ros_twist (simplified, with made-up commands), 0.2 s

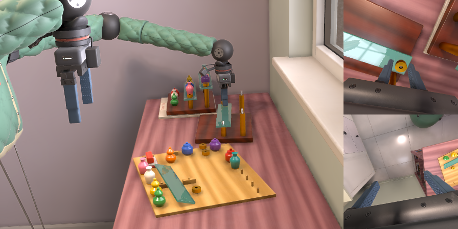R 524 -525 1180, 0 0 -100, 0 100 0, 110. L 847 545 844, 0 0 -100, -6 100 0, 37. Base. Camera 755 -1461 1463, -6 95 -31, 100 4 -7

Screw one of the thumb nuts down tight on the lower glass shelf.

right_twist: {linear: {x: 0.000, y: 0.000, z: 0.000}, angular: {x: 0.00, y: 0.00, z: 0.00}}
right_gripper: {position: 0.110}
left_twist: {linear: {x: -0.001, y: -0.001, z: 0.002}, angular: {x: 0.02, y: 0.02, z: 1.97}}
left_gripper: {position: 0.037}
cmd_vel: {linear: {x: 0.000, y: 0.000}, angular: {z: 0.00}}
